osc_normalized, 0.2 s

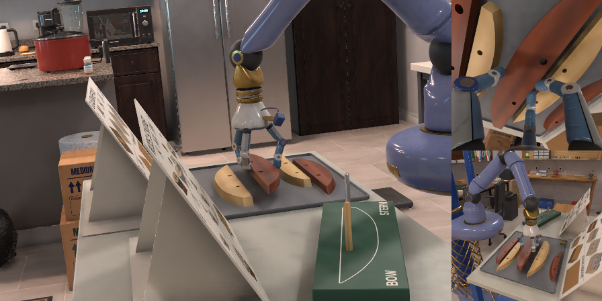R 500 -96 47, -1 0 -100, 100 2 -1, 45, tips 0 -48 147, 12 18 141, -13 18 142. Base. Camera 780 1428 441, -14 -97 -22, -98 16 -9

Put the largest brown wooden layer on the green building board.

[0.001, 0.000, 0.007, 0.000, 0.000, 0.000, 0.58, 0.000, 0.000, 0.000, -0.012, 0.012, -0.003, 0.012, 0.009, 0.000, 0.000, 0.000, 0.000]
